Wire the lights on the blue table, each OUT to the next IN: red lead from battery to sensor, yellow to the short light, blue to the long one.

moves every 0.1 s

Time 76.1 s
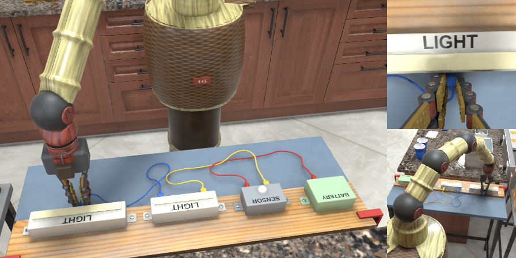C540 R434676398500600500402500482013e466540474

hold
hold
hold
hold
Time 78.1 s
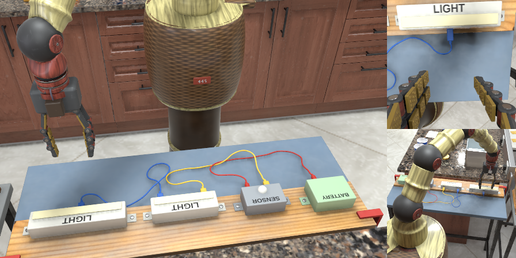C540 R431646413500600500401500484070e468513490

hold
R501498502
hold
R501498502
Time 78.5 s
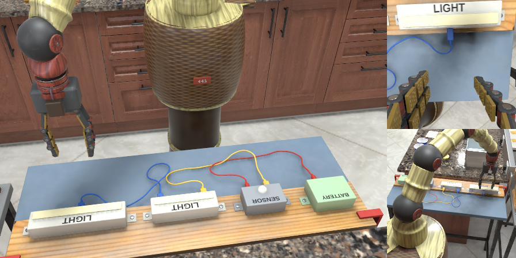C540 R431646413500600500401500484070e468513490

hold
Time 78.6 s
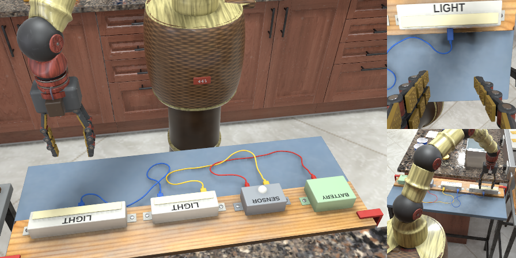C540 R431646413500600500401500484070e468513490

hold
hold
hold
hold
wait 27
done
